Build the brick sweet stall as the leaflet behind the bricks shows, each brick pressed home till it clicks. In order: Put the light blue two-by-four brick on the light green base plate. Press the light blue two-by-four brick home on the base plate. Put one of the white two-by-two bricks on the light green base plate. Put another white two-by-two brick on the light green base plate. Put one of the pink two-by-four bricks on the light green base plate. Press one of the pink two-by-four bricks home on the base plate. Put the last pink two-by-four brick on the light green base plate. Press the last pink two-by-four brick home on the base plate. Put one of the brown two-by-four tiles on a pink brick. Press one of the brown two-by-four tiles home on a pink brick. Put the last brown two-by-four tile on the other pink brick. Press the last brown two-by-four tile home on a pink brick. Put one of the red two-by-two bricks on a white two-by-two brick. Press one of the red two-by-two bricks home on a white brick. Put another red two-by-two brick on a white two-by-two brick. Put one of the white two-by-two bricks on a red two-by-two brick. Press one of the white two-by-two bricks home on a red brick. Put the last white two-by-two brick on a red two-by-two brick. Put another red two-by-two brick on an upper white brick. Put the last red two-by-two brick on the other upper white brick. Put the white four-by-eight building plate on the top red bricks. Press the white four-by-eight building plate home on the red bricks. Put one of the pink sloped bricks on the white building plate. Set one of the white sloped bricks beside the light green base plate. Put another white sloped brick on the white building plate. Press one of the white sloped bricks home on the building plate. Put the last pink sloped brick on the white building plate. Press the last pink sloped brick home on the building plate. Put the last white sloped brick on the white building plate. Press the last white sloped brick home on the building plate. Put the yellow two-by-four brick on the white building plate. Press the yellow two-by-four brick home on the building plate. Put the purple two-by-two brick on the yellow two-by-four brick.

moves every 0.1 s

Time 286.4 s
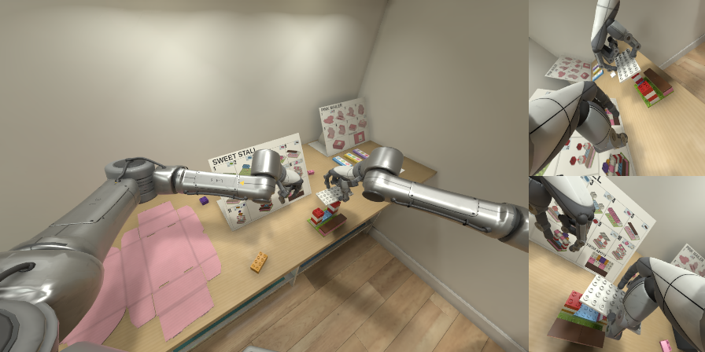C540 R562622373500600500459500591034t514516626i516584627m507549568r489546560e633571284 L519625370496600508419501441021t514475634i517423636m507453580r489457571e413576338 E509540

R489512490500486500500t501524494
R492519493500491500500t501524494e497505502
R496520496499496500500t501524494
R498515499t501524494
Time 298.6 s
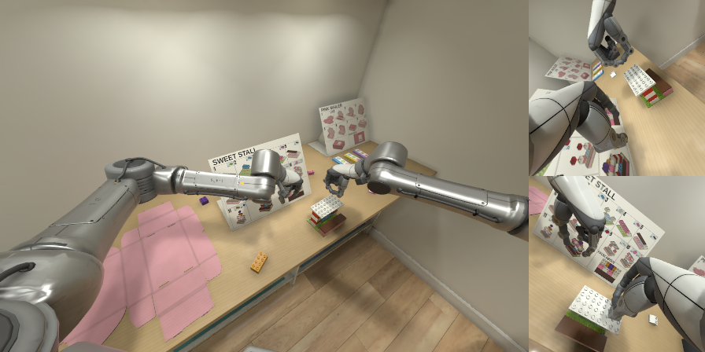C540 R560620372496600497447500585000t519543621i521555622m507548569r489546561e633566284 L519625369496600508419501441021t514475634i517423636m507453580r489457571e412576338 E509540

Rt500498500m500500502r500499501
R498500499i500500499m500500504r500499503
Rt502509497i501491495m500499504r500499504
Rt503516493i502484490m500500501r500500502
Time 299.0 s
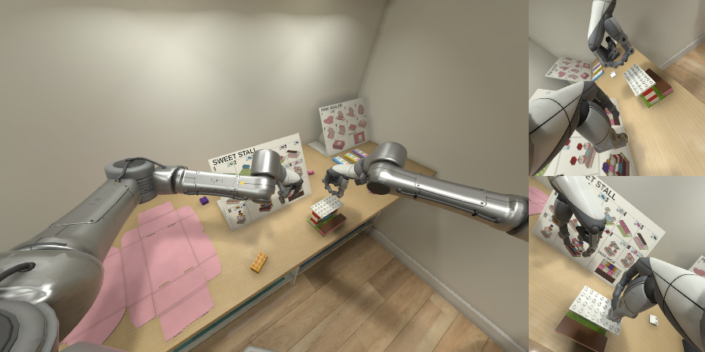C540 R560620372496600497447500585000t518542621i521555622m507548572r489545563e633566284 L519625369496600508419501441021t514475634i517423636m507453580r489457571e413576338 E509540

Rt499495501i498504502m499499509r500498508
Rt499497502i498504503
Rt499498501i499505503m500500507r500499506
Rt499496505i499509506
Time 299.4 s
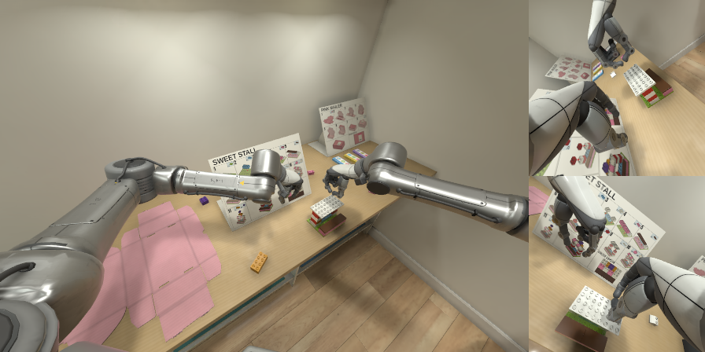C540 R560620372496600497447500585000t518541622i520559624m507547580r489543571e633566284 L519625369496600508419501441021t514475634i517423636m507453580r489457571e412576338 E509540

Rt495479513i496530513
Rt492461513i496547510
Rt493462508i498545503
Rt495470499i500525497
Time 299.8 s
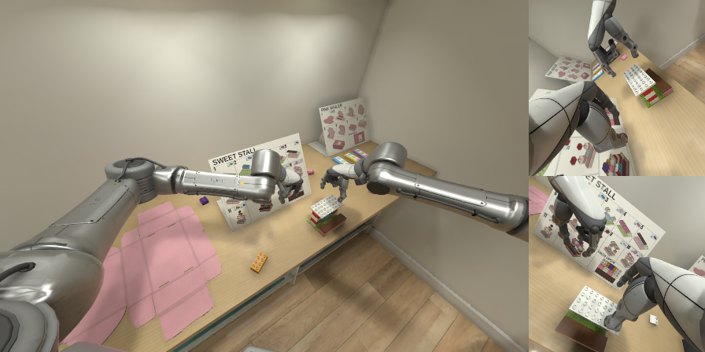C540 R560620372496600497447500585052t511507636i516604636m507547580r489544571e633566284 L519625369496600508419501441021t514475634i517423636m507453580r489457571e413576338 E509540

Rt498482496i501510497
hold
Rt499495499
hold
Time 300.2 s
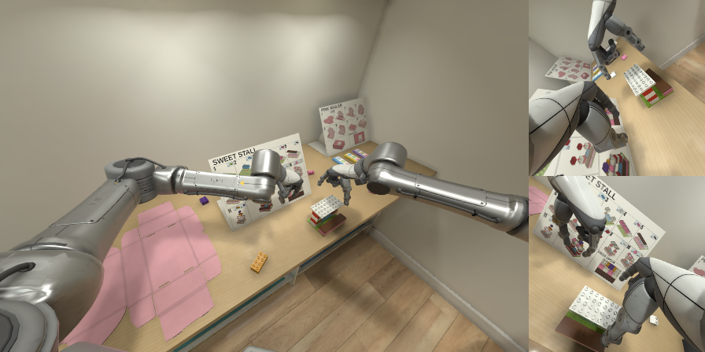C540 R560620372496600497447500585074t509490633i516613633m507547580r489544571e633566284 L519625369496600508419501441021t514475634i517423636m507453580r489457571e413576338 E509540

R502500499500499500500t501507501i500492502 L498496499
R509502498500497500500t502511501i500488502 L494490500
R518504496500495500500t502513501i500485502 L488481501
R527507495501493499500t502511500i500487500 L483471502
